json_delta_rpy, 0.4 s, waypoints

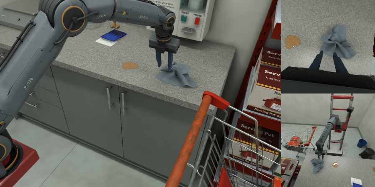R 783 -266 1000, 25 -1 -97, 0 -100 0, 44. Camera -129 -574 1630, 69 33 -65, 44 -90 1

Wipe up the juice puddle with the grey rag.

{"arm": {"position": {"x": 23.6, "y": 4.6, "z": -34.4}, "rotation": {"roll": -0.1, "pitch": -0.4, "yaw": 0.0}}}
